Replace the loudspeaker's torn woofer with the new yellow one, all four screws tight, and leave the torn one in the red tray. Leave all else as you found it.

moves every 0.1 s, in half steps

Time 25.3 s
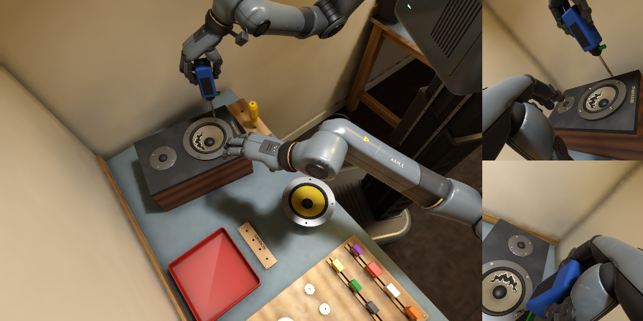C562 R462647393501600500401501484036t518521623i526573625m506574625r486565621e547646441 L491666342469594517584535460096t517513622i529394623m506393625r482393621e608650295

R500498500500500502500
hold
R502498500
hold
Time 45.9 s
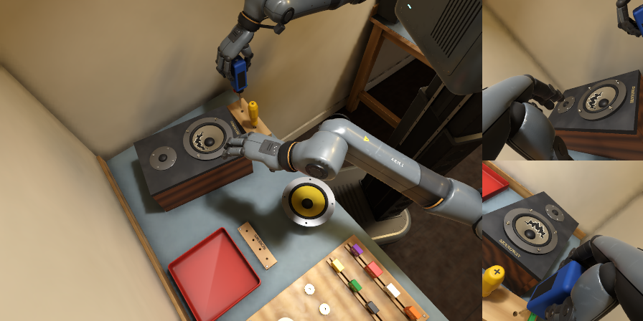C562 R481670418500600500414500450036t517520624i526572624m506573624r486565621e575645475 L491666342469594517584535460096t517513622i529394623m506393625r482393621e608650295

R503504495
R505512495
R506522497
R504530497
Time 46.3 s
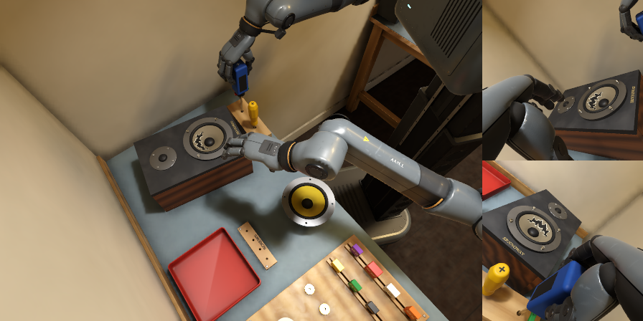C562 R482674418500600500414500450036t517520624i526572624m506573624r486565621e577646475 L491666342469594517584535460096t517513622i529394623m506393625r482393621e608650295

R500536498
R500542500
R502546500
R502542500
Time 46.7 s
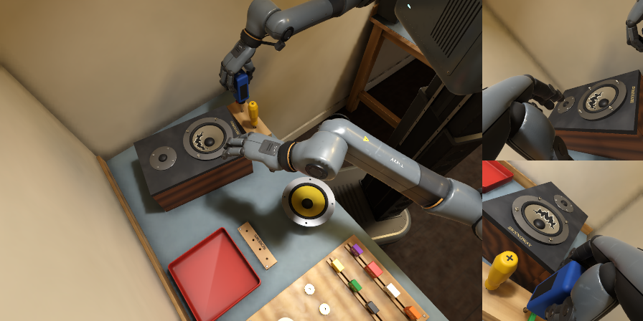C562 R481684417500600500414500450036t517520624i526572624m506573624r486565621e579647474 L491666342469594517584535460096t517513622i529394623m506393625r482393621e608650295

R500534500
R502522500
R502514502t503524494i499485497m500491498
Rt501508499i500495499m500497499
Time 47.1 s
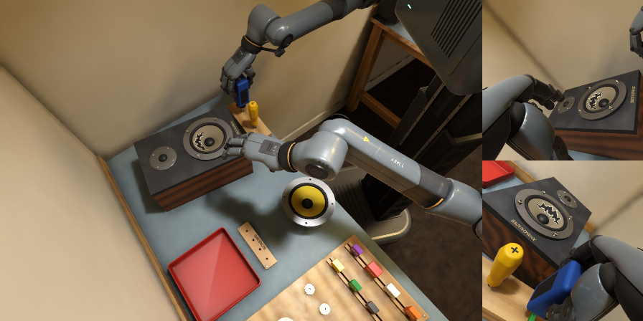C562 R481689417500600500414500450036t517520624i526573625m506573625r486565621e580647473 L491666342469593517584535460096t517513622i529394623m506393625r482393621e608650295

Rt500499500i500501500m500501500r500501500
Rt500498500r500502500
Rt500498500i500501500m500501500r500503500
Rt500498500i500501500m500502500r500503500
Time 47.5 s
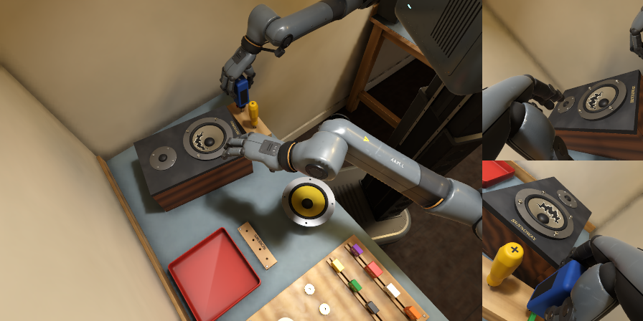C562 R481689417500600500414500450041t517518624i526575625m506576625r486568621e580647473 L491666342469594517584535460096t517513622i529394623m506393625r482393621e608650295

Rt500494500i500505500m500505500r499507500
Rt500490500i501511500m500512500r499512500
Rt500489500i501515500m500514500r498517500
Ri501508500m500508500r499513500
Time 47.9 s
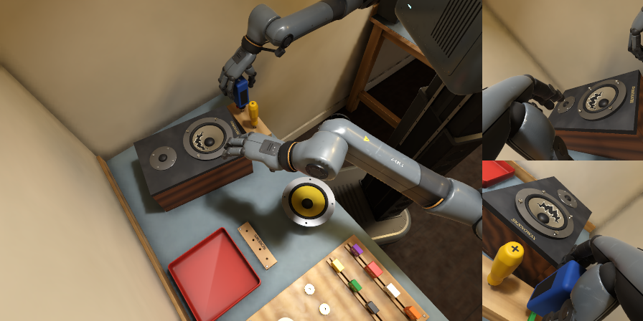C562 R482689418500600500414500450063t517508624i527588625m506588625r484582621e580647473 L491666342469593517584535460096t517513622i529394623m506393625r482393621e608650295

Rm500501500r499509500
Rt500499500i500498500
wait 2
Lm500501500
Lm500515500r501508501
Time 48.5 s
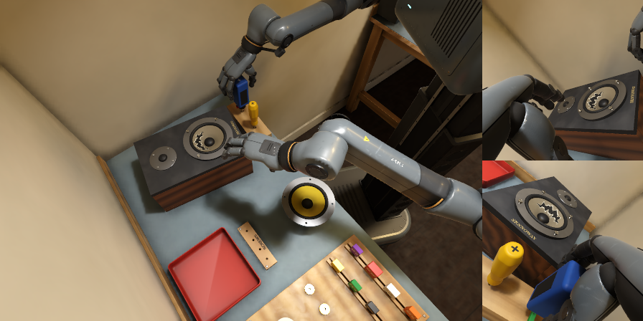C562 R482689418500600500414500450065t517506624i527587625m506587625r484588621e580647473 L491666342469593517584535460096t517513622i529394623m506394625r482393621e608650295

Lm500547486r503537497
Li500501500m500556466r505563472
Lm500545454r504556452
Lm500520463r502531453
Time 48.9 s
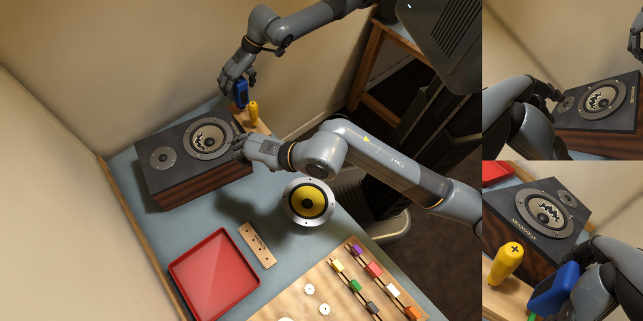C562 R482689418500600500414500450065t517506624i527587625m506587625r484588621e580647473 L491666342469593517584535460072t517513622i529395624m506453587r487458587e608650295

Lm500506481
hold
Lm500501498r500500495
R500494500 L498500502t500495502i499510502r500499496
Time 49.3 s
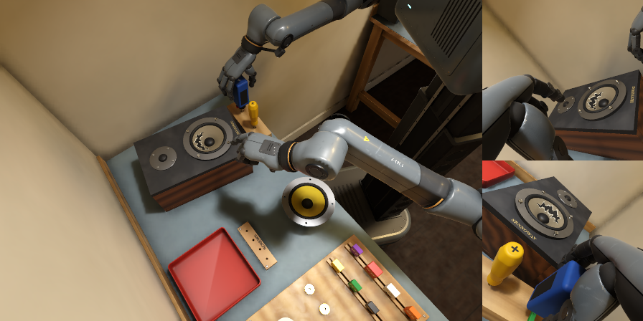C562 R482689418500600500414500450065t517506624i527587625m506587625r484588621e580647473 L491666342469593517584535460071t517513622i529395624m506456575r487460569e608650295

R500480500 L497502507500496498500t500489502i499516500
R500460500 L492506514499492494500i499515498
R500438500 L487512520499490492500t500490501i499512493
R494432511 L482514525497488492500t500491496i499511486
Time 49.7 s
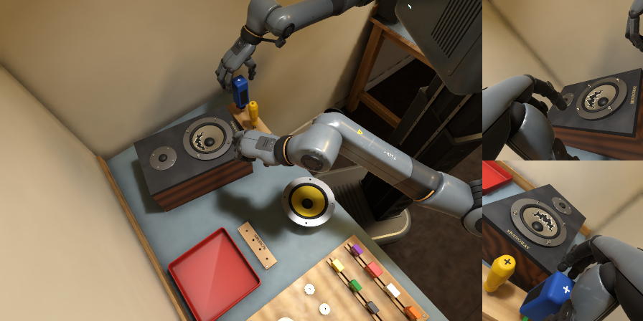C562 R481678418500600500414500450065t517506624i527587625m506587625r484588621e579646474 L489668346472595515588531465049t517501624i527415620m506456575r487459567e605652299

R485440531 L480514528496486490500t500490492i499511487
R477460553 L481514530498486490500t500489488i499510491
R465482571 L481516530498486490500t500488487i499510497
R467496571 L480514528496486490500t500489490i499511499
